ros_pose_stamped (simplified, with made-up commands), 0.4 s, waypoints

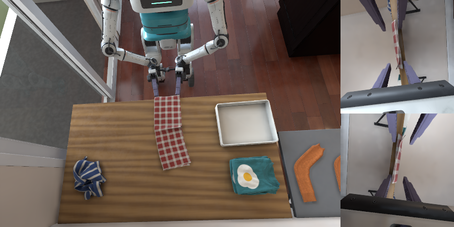R 472 -85 804, 99 12 5, -5 -1 100, 43. L 471 52 804, 99 -12 5, 5 -1 -100, 46. Base. Camera 943 62 1899, -30 -6 -95, 4 100 -7
right_pose: {position: {x: 0.4722, y: -0.0849, z: 0.8036}, orientation: {x: 0.458, y: 0.516, z: 0.542, w: 0.480}}
right_gripper: {position: 0.0426}
left_pose: {position: {x: 0.4712, y: 0.0515, z: 0.8039}, orientation: {x: -0.457, y: 0.517, z: -0.543, w: 0.479}}
left_gripper: {position: 0.0460}
base: {forward: 0.0000, left: 0.0000, turn_left: 0.000}

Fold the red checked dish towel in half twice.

right_pose: {position: {x: 0.4738, y: -0.0856, z: 0.8073}, orientation: {x: 0.458, y: 0.517, z: 0.541, w: 0.480}}
right_gripper: {position: 0.0346}
left_pose: {position: {x: 0.4732, y: 0.0519, z: 0.8077}, orientation: {x: -0.456, y: 0.516, z: -0.544, w: 0.479}}
left_gripper: {position: 0.0380}
